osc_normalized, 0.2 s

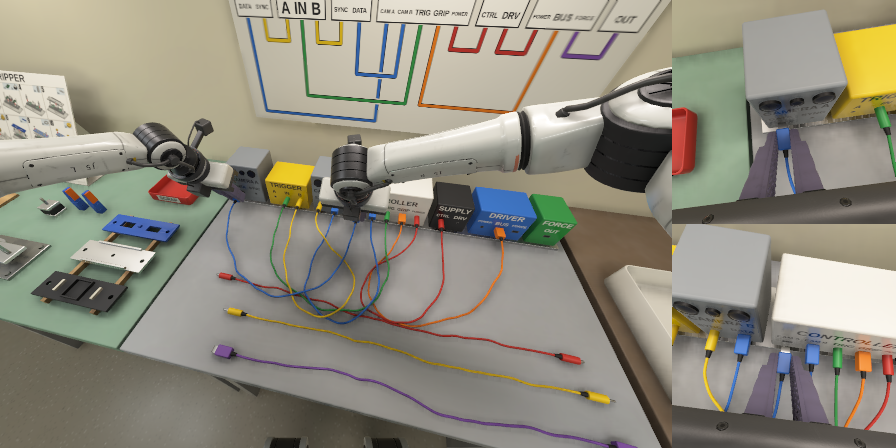R 581 -51 54, 49 -11 -87, -21 -98 0, 17. L 657 270 49, 49 -11 -86, -21 -98 1, 17. Base. Head 0 48. Camera 149 0 499, 67 0 -74, 0 -100 0

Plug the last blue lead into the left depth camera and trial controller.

[0.000, 0.000, 0.000, 0.000, 0.000, 0.000, 1.00, 0.028, -0.002, -0.002, 0.000, 0.000, 0.000, 1.00, 0.000, 0.000, 0.000, 0.000, 0.000]
